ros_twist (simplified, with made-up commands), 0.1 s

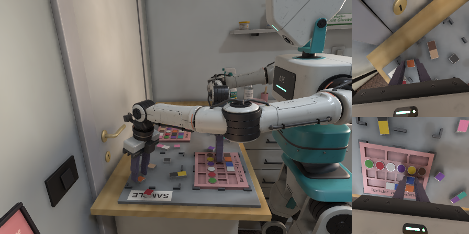R 367 21 41, 0 0 -100, 0 -100 0, 27. L 662 153 42, 20 -11 -97, -50 -87 0, 37. Base. Camera 446 829 509, 10 -93 -34, -99 -9 -5

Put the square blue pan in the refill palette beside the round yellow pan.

right_twist: {linear: {x: 0.003, y: 0.001, z: -0.028}, angular: {x: 0.00, y: 0.00, z: 0.00}}
right_gripper: {position: 0.023}
left_twist: {linear: {x: 0.003, y: -0.004, z: -0.023}, angular: {x: 0.00, y: 0.00, z: 0.00}}
left_gripper: {position: 0.037}
cmd_vel: {linear: {x: 0.000, y: 0.000}, angular: {z: 0.00}}
